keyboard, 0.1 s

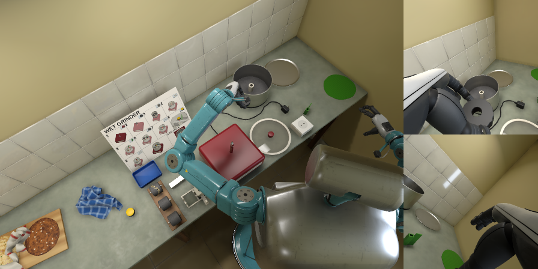R 666 1044 560, -13 82 56, -19 -57 80, 96, tips 15 -12 123, 21 106 124, 4 106 125. L 112 888 599, 49 87 3, 6 0 -100, 31, tips 16 -13 124, 16 -74 126, 6 -45 63. Base. Camera 1289, -6 89 44, 100 7 0

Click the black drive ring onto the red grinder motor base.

L> x15 B 8 -21 3.3
